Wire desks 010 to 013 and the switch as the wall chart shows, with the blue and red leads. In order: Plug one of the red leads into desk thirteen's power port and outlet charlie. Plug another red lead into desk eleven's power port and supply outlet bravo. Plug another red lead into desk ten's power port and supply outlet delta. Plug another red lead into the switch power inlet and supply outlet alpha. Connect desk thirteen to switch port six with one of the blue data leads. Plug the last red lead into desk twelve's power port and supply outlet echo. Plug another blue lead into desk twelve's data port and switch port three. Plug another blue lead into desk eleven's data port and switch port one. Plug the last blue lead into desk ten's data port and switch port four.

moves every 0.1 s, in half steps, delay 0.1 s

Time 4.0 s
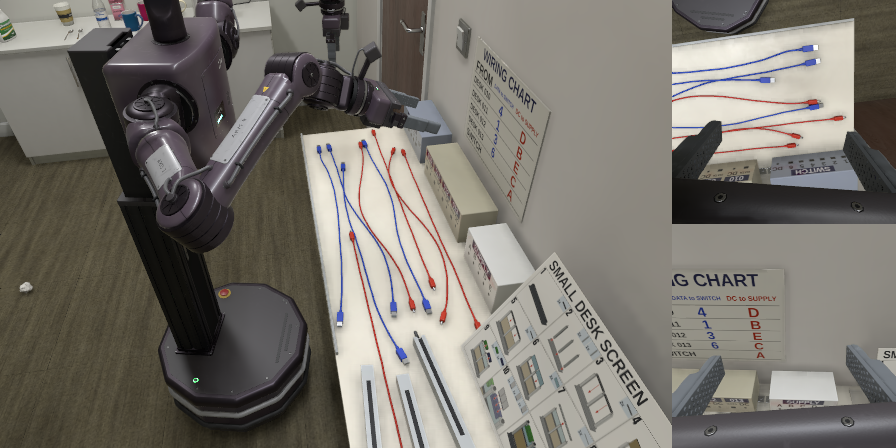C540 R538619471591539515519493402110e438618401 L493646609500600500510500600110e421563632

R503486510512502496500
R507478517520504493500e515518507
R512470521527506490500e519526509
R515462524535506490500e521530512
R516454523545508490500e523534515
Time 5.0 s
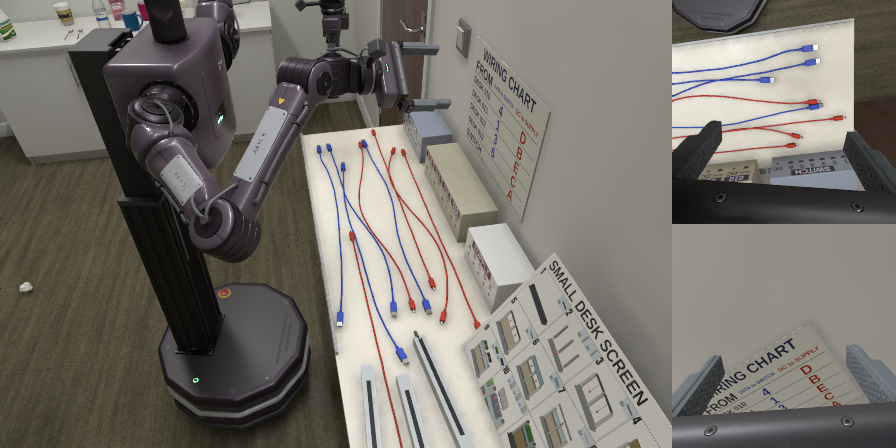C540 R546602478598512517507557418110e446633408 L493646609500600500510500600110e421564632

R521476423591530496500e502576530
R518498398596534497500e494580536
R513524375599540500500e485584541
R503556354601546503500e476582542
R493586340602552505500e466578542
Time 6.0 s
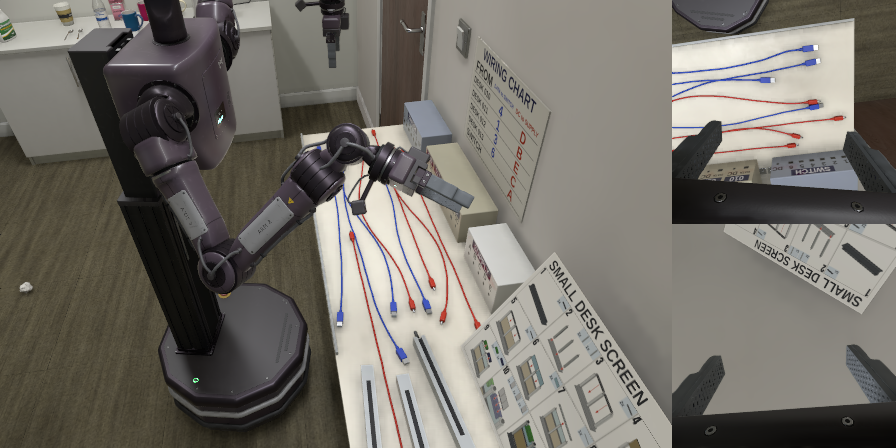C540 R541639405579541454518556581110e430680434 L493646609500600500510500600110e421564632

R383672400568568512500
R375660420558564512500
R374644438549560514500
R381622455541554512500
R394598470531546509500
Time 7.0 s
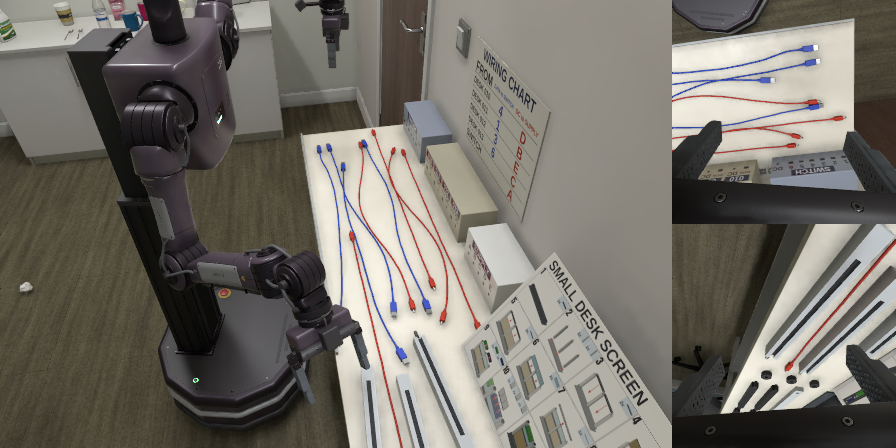C540 R489701377524587458584503555110e407690448 L493646609500600500510500600110e421564632

hold
hold
R498498501
hold
L498502501499502498500
L504508502498502497500
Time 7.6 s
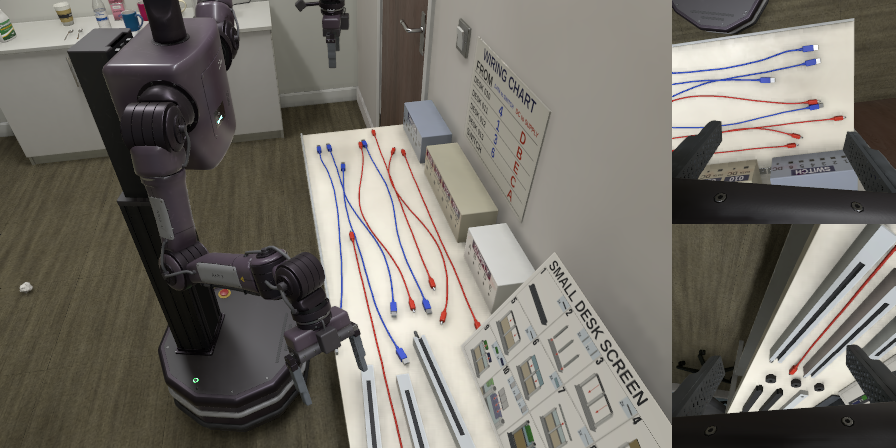C540 R488701377524588458584504555110e407690447 L493646609500600500510500599110e421564633

L510514503496504495500
L514522502496506495500
L517528503495508494500e514526522
L521534502493508490500e512538531
L526540501492510489500e513542532
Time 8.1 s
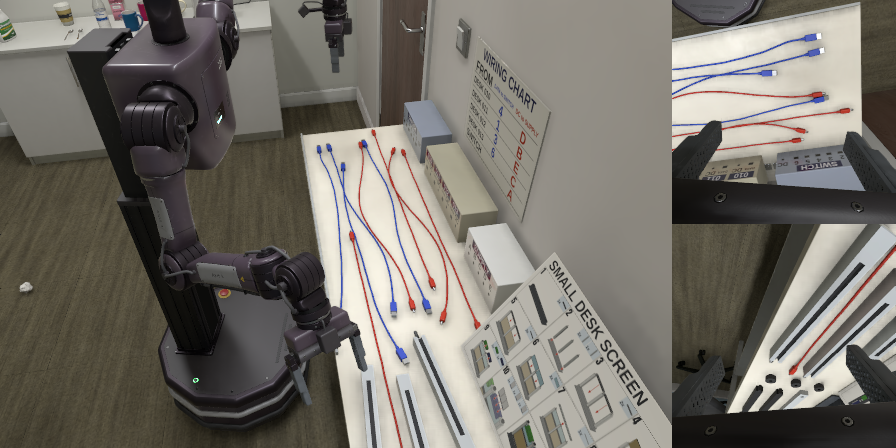C540 R488701377524588458584504555110e408690447 L497652610505600496516504599110e423570638

L530546500491510487500e515546534
L530552498489510485500e515552534
L533558494488510484500e513560535
L535562490490508483500e513568535
L534568485489508481500e513574532
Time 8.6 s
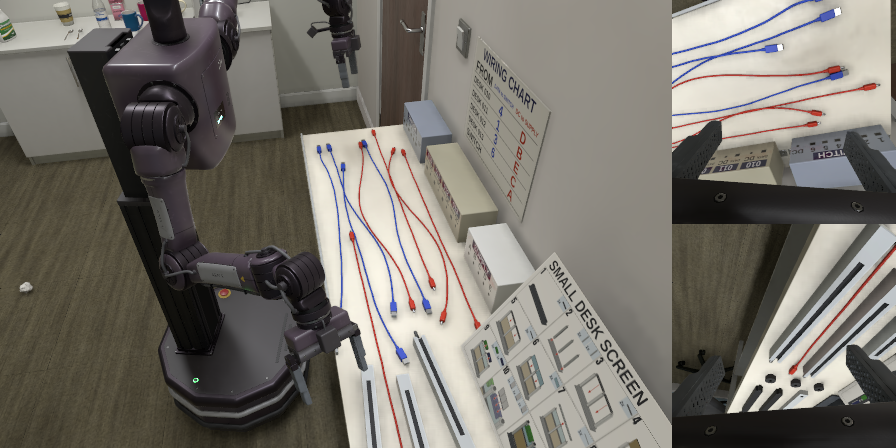C540 R488701377524588458584504555110e407690447 L507667609517597485526511596110e427586648

L531572482489506481500e510580530
L532574479490504480500e507588527
L528576474492500479500e504592522
L528574467491500477500e503598515
L531564458496502474500
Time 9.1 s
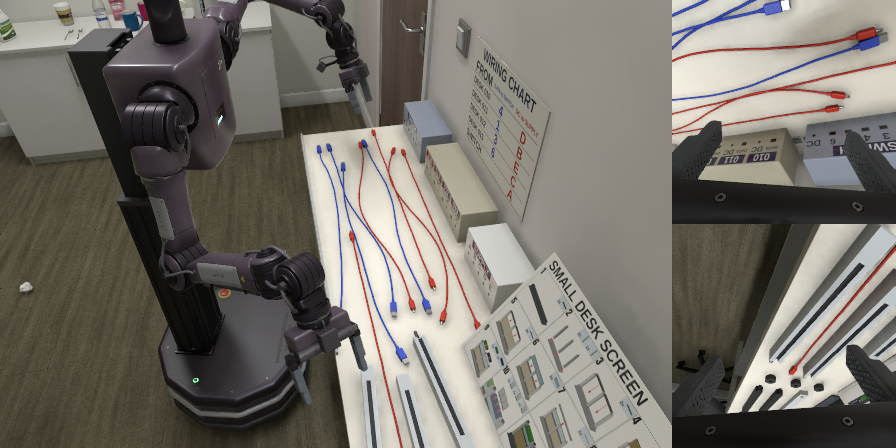C540 R488701377524588458584504555110e408690447 L515686604532592476531514594110e428605654

L532554449500502470500
L532542445502500469500
L530532446503496470500e493602487
L525526450503492473500e491604477
L519522452504488478500e488604469
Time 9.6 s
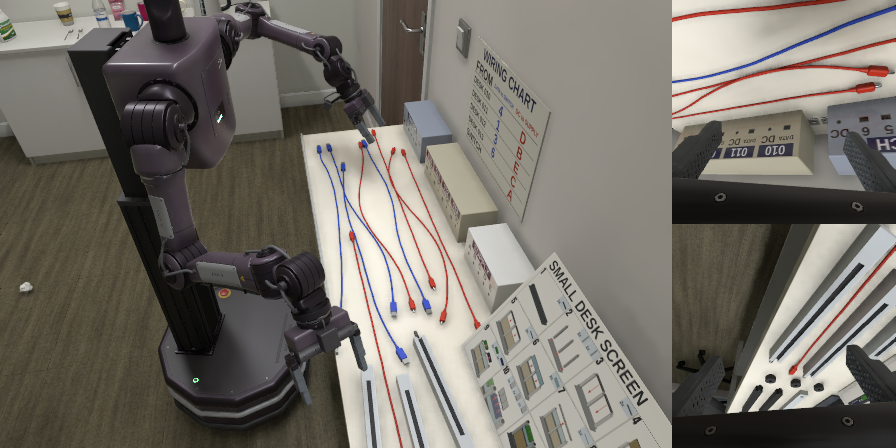C540 R488701377524588458584504555110e407690447 L526702589557579476534505594110e427640652

L513516456506484481500e489598461
L505516459505482486500e486596453
L501512464504476492500e487590448
L509500479498466494500e491582443
L518488497489456495500e491574440
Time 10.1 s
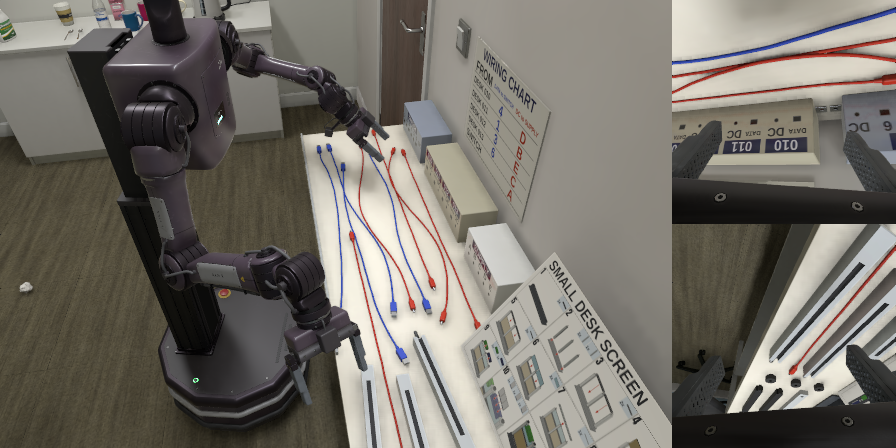C540 R488701377524588458584504555110e407690447 L529707578570571491515497599110e423665639

L514488509484448499500e493568439
L504492512482448503500e494560437
L493500510483452507500e494550437
L483506507484456512500e497542441
L474510502483460515500
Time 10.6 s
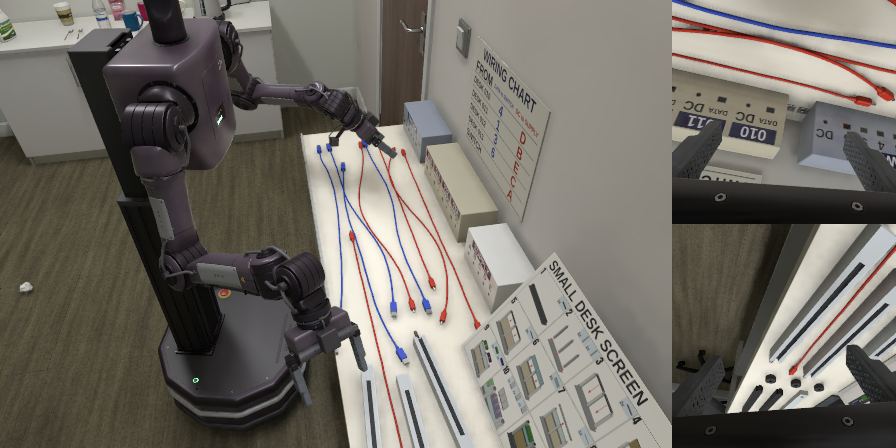C540 R489701377524588458584504555110e407690447 L530706580566574513469511594110e420681621

L472510498482464516500
L471512494485468516500
L470512490486474515500
L472510488486478515500
L473510490488482514500e500514466
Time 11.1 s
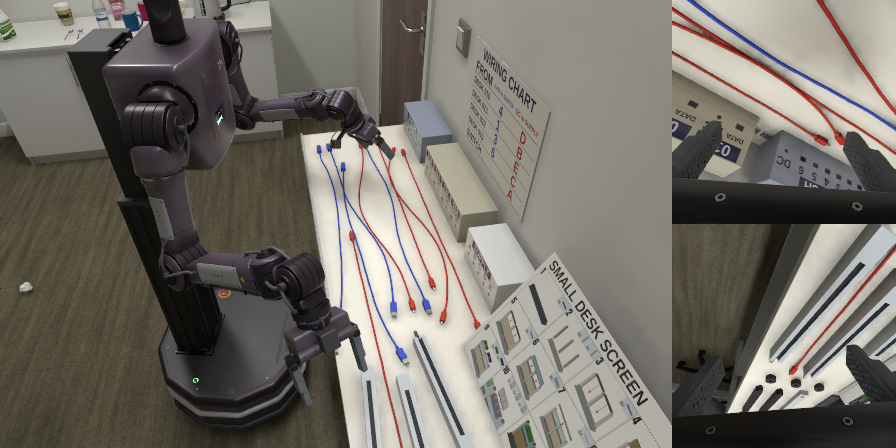C540 R488701377524588458584504555110e407690447 L522709578549585519439518578110e419688607

L479508491491486511500e502508479
L483506493494490509500
L489502495496494505500
L494500499
hold
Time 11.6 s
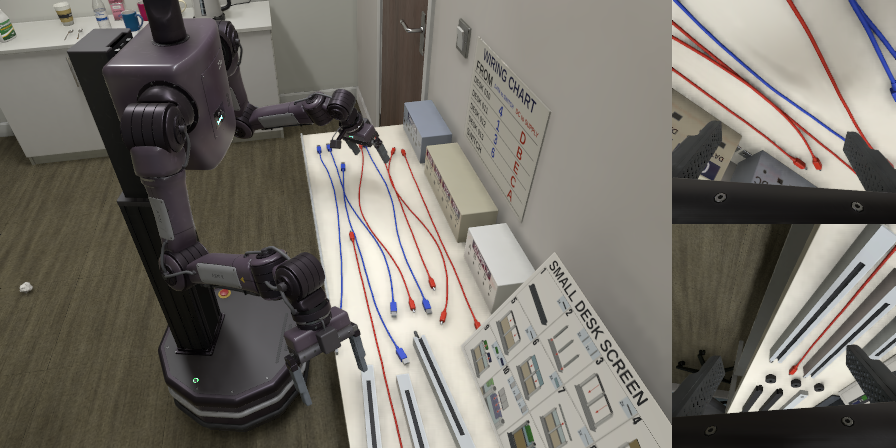C540 R488701377524588458584504555110e407690447 L518711575539590517430517570110e419689603

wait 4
L497498502
hold
hold
hold
B502496504
B509485516
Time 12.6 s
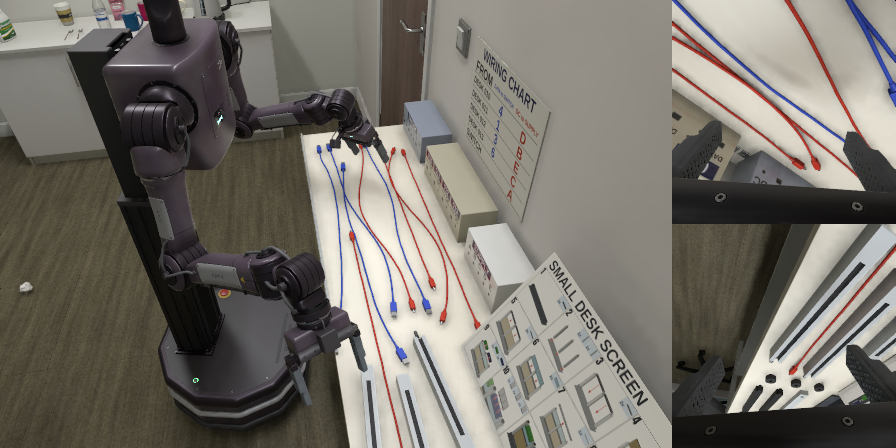C540 R489701377524588458583504555110e408690447 L518710576539590517430517569110e419689603

L500500500 B518472530
B525462542
B529456548
B529456548
B525461543
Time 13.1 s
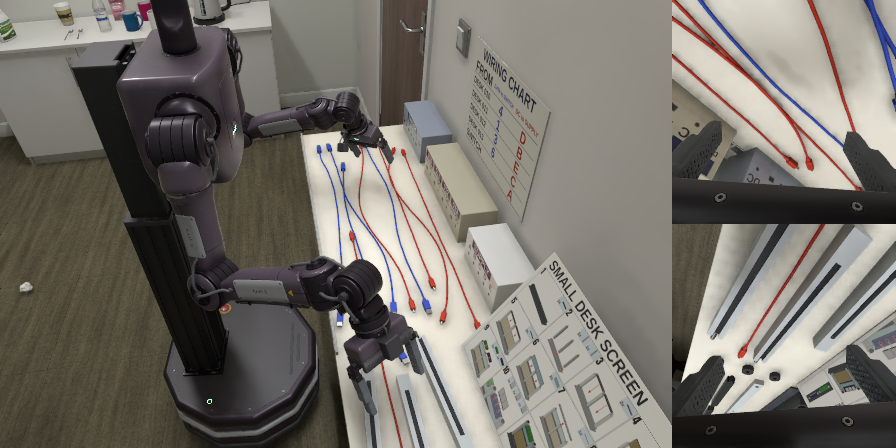C540 R524702372530588463574504567110e432690429 L521711573536590523420517558110e419689585

B519470534
B511482520
hold
hold
hold
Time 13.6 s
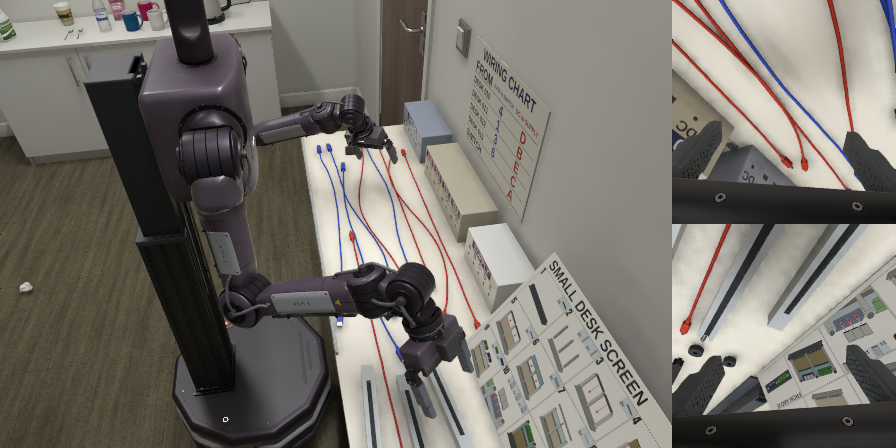C540 R538701372532588465569504572110e443690422 L522711572534590526416517552110e419689577

hold
hold
hold
hold
hold
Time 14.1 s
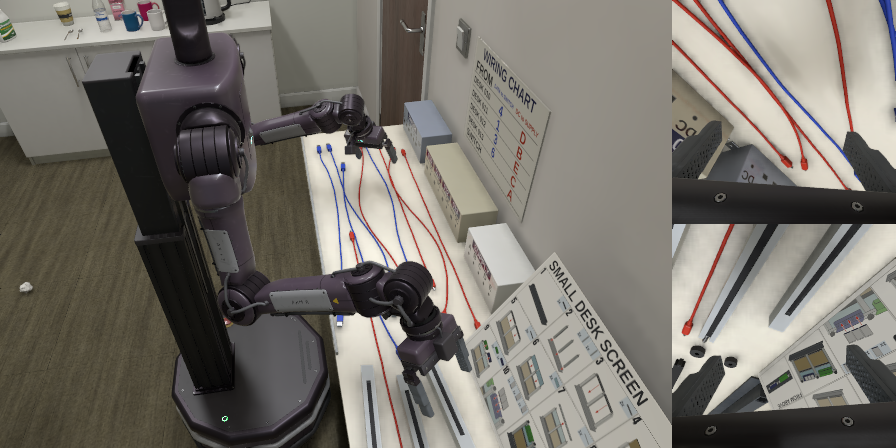C540 R538701372532588464569504572110e443690423 L522711572534590526416517552110e419689577

hold
hold
R496498495500502500460 L497500492499498496460
R494498485501506502460 L490500480498494494460
R485498466505516504460 L480498455493488497460
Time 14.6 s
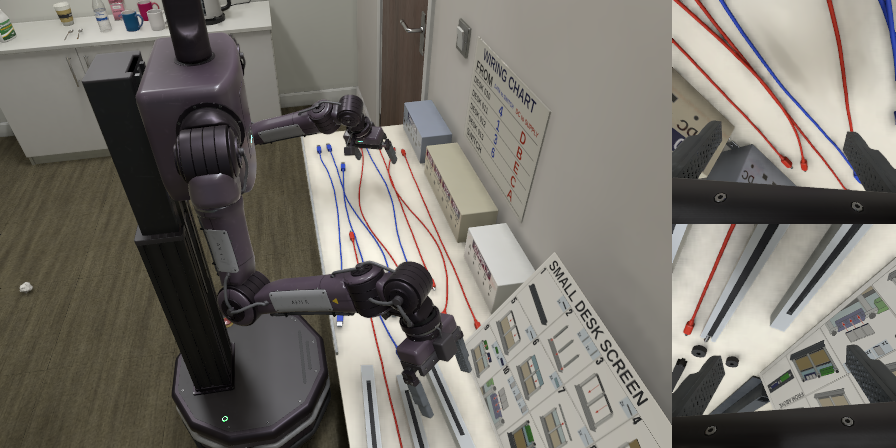C540 R538701371531588464571504571104e444690422 L521711570536590526416519550110e418689580

R478498446508524504460 L474498430490480503500
R476498433507528503460 L468500412486474505460
R473500428506532501460 L464500403485472506460
R472498427506532498462 L463498401482474506460
R472496427506532498500 L461498402479474505460
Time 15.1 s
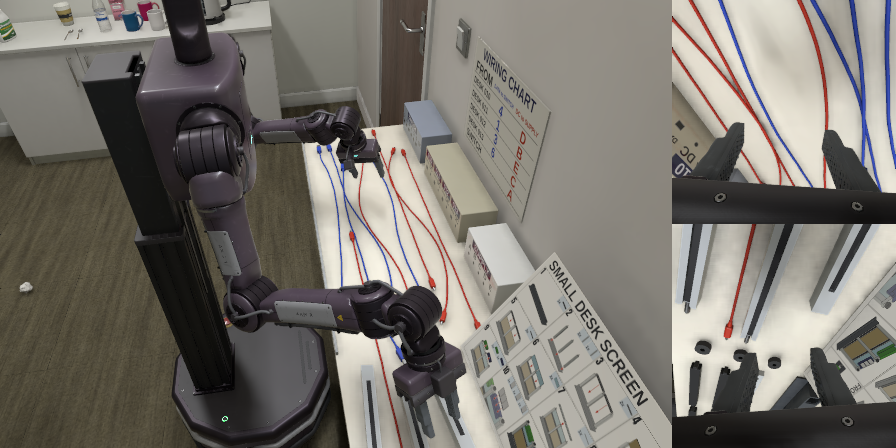C540 R531702353520591463587501549032e449687415 L513711546527594521406521527059e426688580

R470498428509532499500 L461502402476472508464
R470502428510532500500 L464506403476472508500
R473516428512532503500 L464518403478474511500
R474530433514530505500 L463532408481474514500
R478542446514524505500 L472544427486478515500
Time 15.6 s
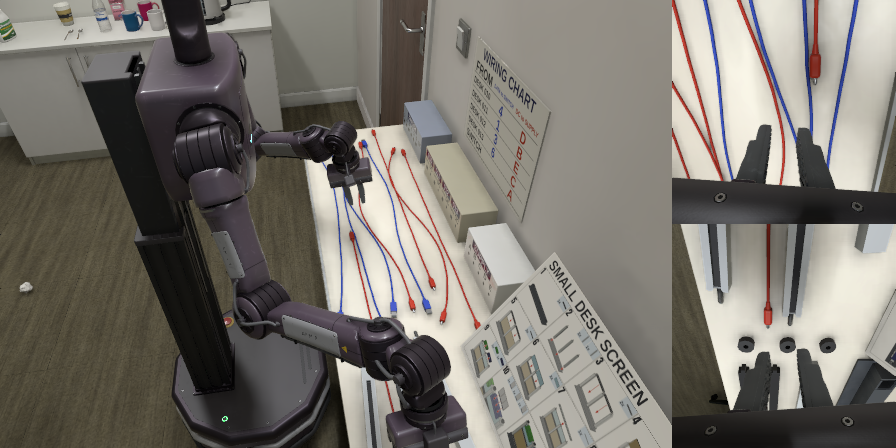C540 R524706332507595470598499520023e456681406 L503715519514599507401514497023e429691568

R484548465511516505500 L478548449491486511500
R491548484504508502500 L487540475496492508500
R495548496500504500500 L494528495500498507500
R497546502 L498514501502500506500
R498540501 L498504501505500506500
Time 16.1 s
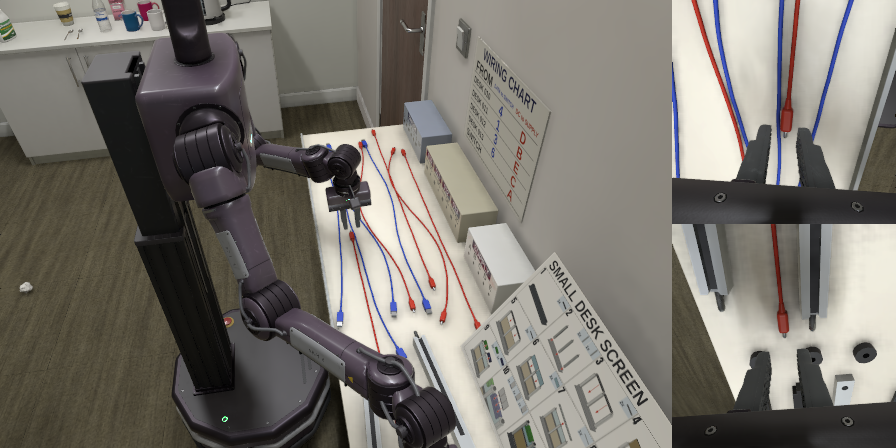C540 R522720327503597475599500512023e458679406 L500724512504600506401505489023e429692563

R498528501 L498498501505500506500
R498514501 L498498501503500508500
L500498503502500506500
hold
hold
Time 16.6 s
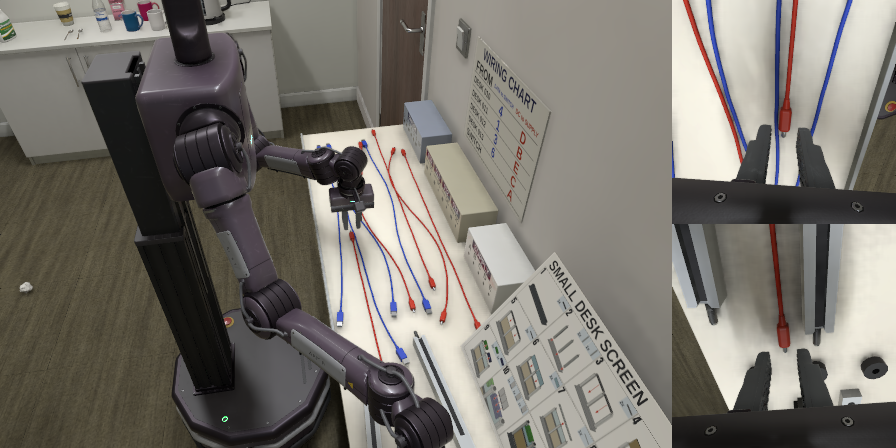C540 R522724327503597474599500512023e459680406 L500724512499600509401500489023e432692560

hold
hold
R500498503
hold
R500496503
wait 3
R497498502506500501497 L496500501
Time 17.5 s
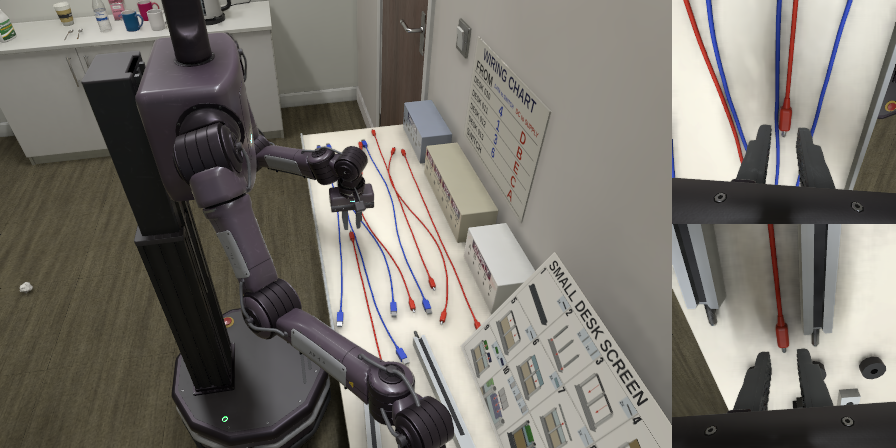C540 R522724327503597474599500512023e459680407 L500724512499600509401500489023e432692561

R496500501513500501500
R497504500521500502500 L497504502
R497512500525500504500 L497512502
R498522501518498502500 L498522501500498500500
R497530502510500500500 L498530501
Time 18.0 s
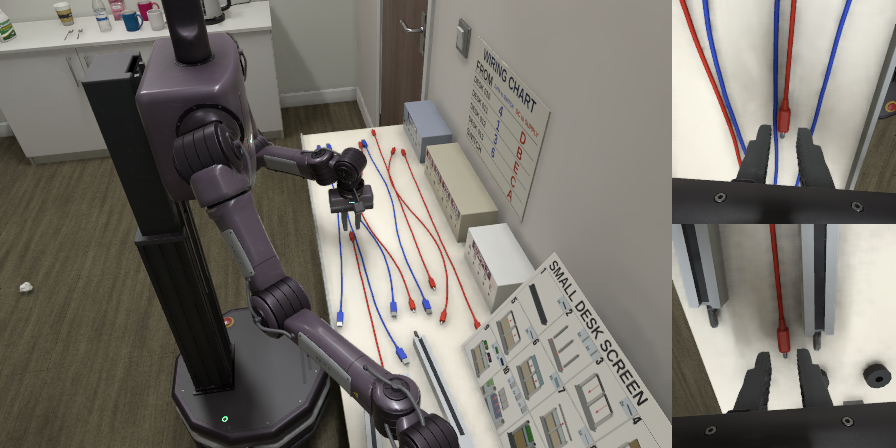C540 R522727327501600491599500512023e466674403 L500726512499600509401500489023e431692561

R497532502 L498532501
R498528501 L498528504
R498518501 L498518501
R497508502 L498508501
L498502501
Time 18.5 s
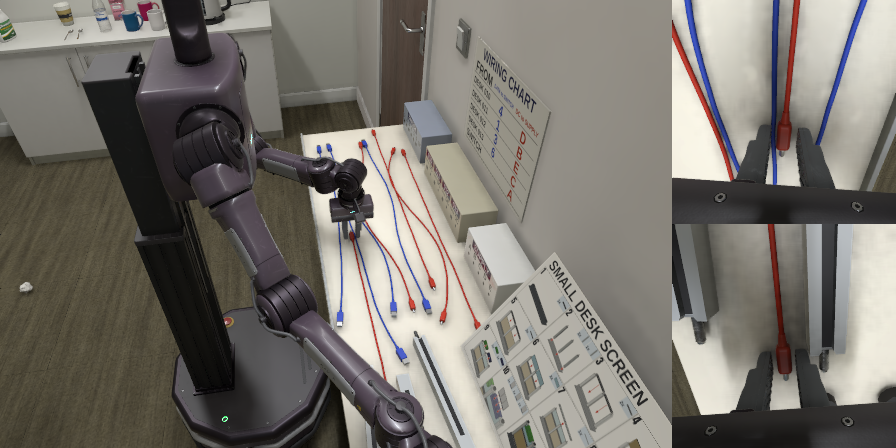C540 R522734327501600493599500512020e467673402 L500734512499600509401500488023e429692561

R497500502
R497500502500500500480 L497500502500500500478
hold
hold
R500500503
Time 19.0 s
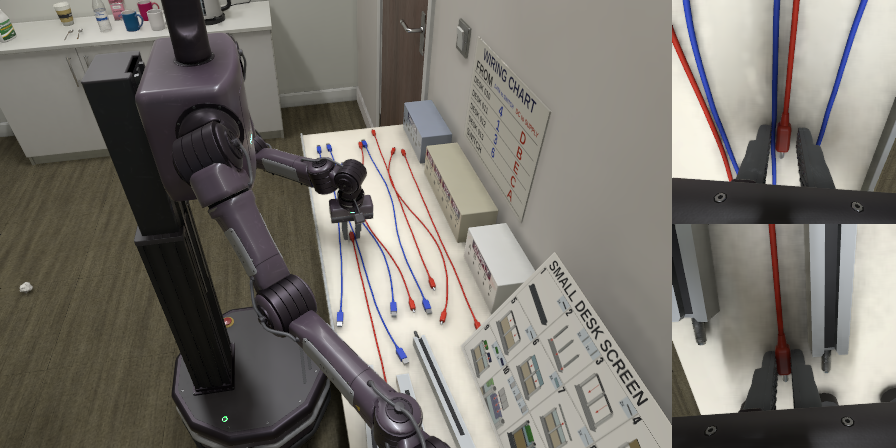C540 R522734327501600493599500512011e467673402 L500734512499600508401500488015e429692561

hold
hold
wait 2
Le497502492
Le491502487
Le490502483
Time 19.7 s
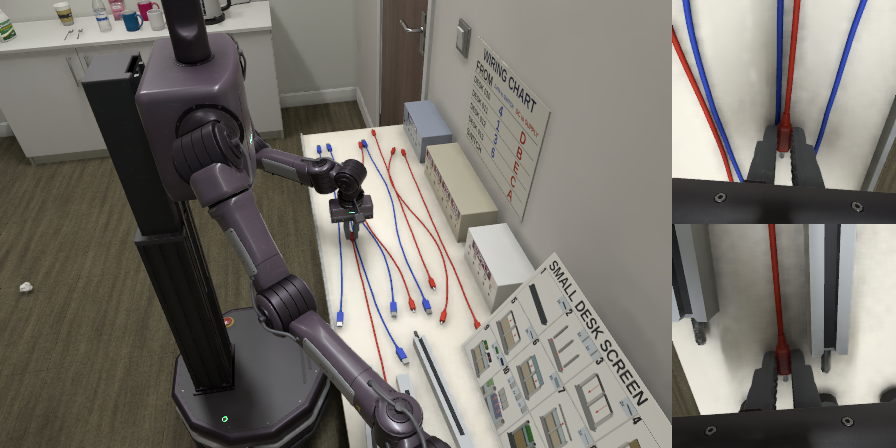C540 R522734327501600493599500512011e467673402 L500734512499600509401500488012e428693559

Le490502483
Le493502483
hold
hold
R500492503494498495500e485512506 L500492500498500494500
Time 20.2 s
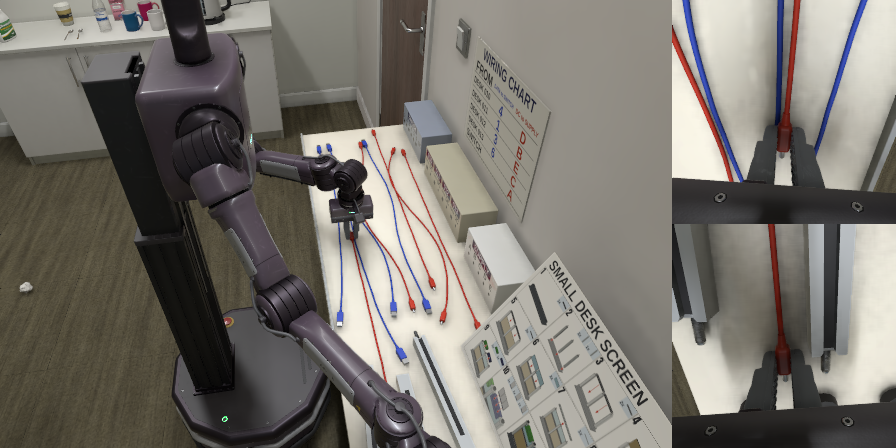C540 R522734327501600493599500512011e467673402 L500734512499600509401500488012e426693557

R500478503489500491500 L500478500496500491500
R496452505489500491500 L497456502494500492500
R495432514493500493500 L498436504495502494500e499500491
R495428538495498496500 L505432511498508494500e505500486
R495436565495494496500 L515440521500514493500
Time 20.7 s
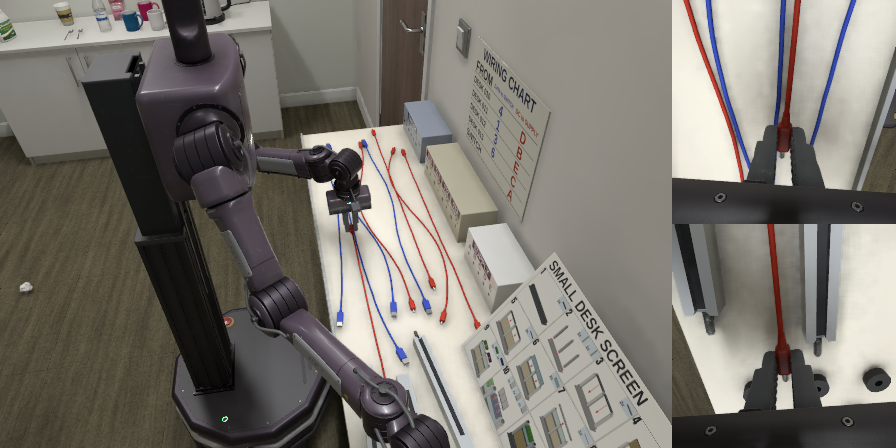C540 R522723329507599485599495513011e460680409 L500723512506600505401506490012e424693557

R503458589495486496500 L529460543502522496500
R511478603495478496500 L538482566504528499500
R521492608496474498500 L543494583506530501500
R527498606498472497500 L542498593507528503500
R530500607496470495500 L545498596507530503500
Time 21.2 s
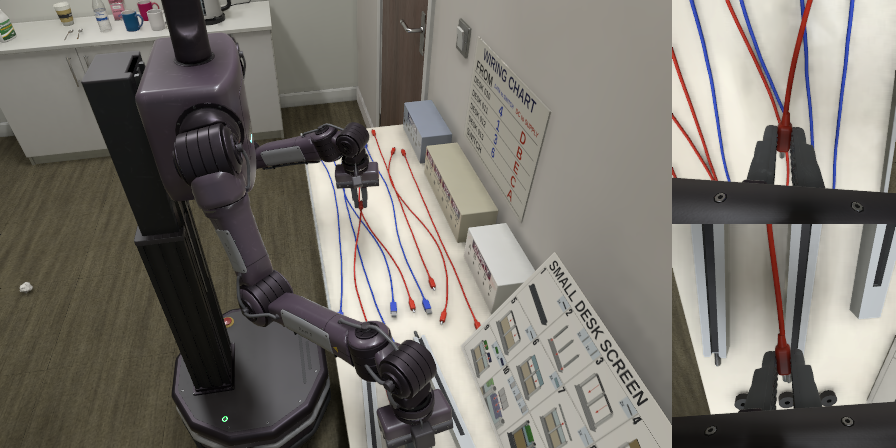C540 R525715355514597482595492531011e452689424 L510716529508599506401507514012e426693555

R530498607496470495500 L543500597505530504500
R529498605498470497500 L543498597504530499500
R529498605498470497500 L544498594504530495500
R530498607498470497500 L543498587505530494500
R530498607499468498500 L545498576505530494500
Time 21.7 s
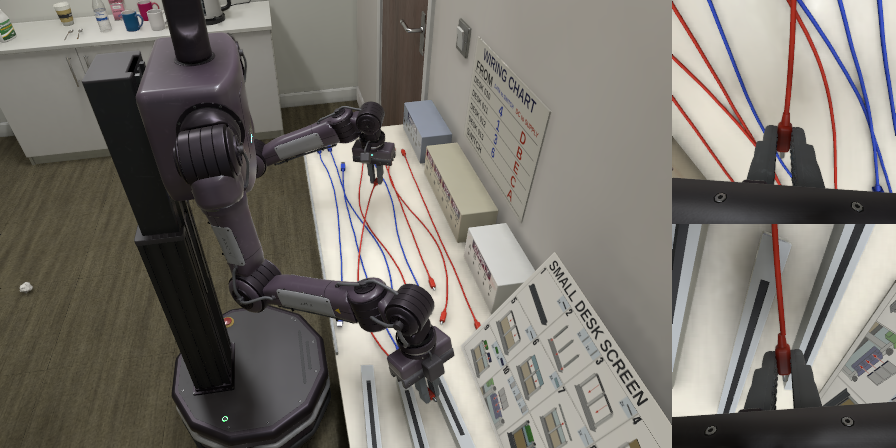C540 R534715384522596484582491557011e446692434 L522716555510599507409506542012e433692554

R529500608500468500500 L549498558504530492500
R530500607500470500500 L551498537504530492500
R529498605500470500500 L552498517505530494500
R529498608502470499500 L548498502505530494500
R530498607502470499500 L538498480504530495500
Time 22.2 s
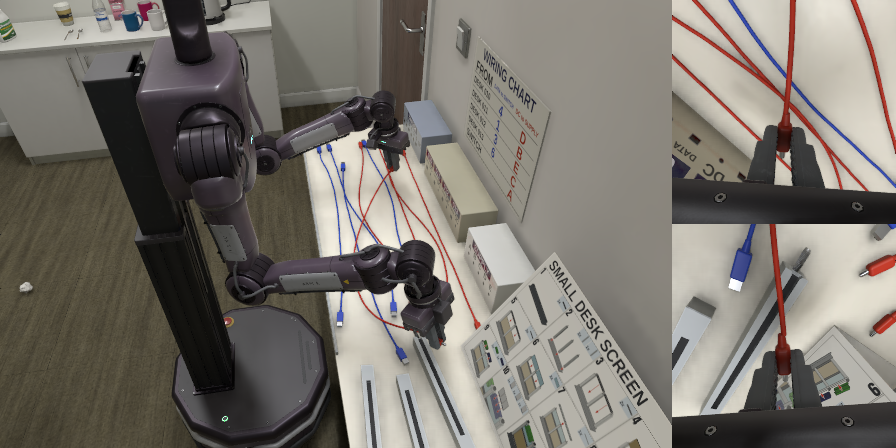C540 R543715414526596490561491579011e445692439 L537716566518598507426509566012e443690555

R529498605500470500500 L529498459503530498500
R529498605500470503500 L525498435503530498500
R529498605500468503500 L523498416502530499500
R529498605500468503500 L526498407501530502500
R531498604501470504500 L528498403501530504500
